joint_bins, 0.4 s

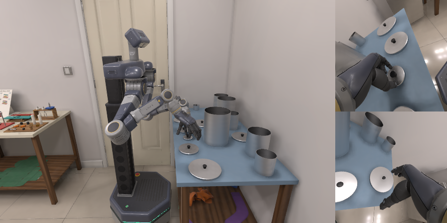R joints 96 59 -82 132 43 -89 43, 373 -342 944, 0 0 -100, 94 -34 0, 96, tips 15 -12 123, 21 106 124, 4 106 125, -13 107 122, -28 104 102. L joints -86 27 77 100 5 -88 -62, 387 -40 790, 0 0 -100, -38 93 0, 24, tips 15 -20 124, 15 -74 126, 7 -44 74, -10 -40 66, -21 -39 59. Torso joints 553. Base. Camera 324 -1205 1378, -6 94 -33, 100 6 -3

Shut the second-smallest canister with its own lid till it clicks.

128 128 128 128 128 128 128 255 128 128 128 128 128 128 128 128 128 128 128 128 128 128 128 146 136 125 117 131 114 125 16 128 118 128 129 139 128 128 128 128 128 128 128 128 128 128 128 128 128 128
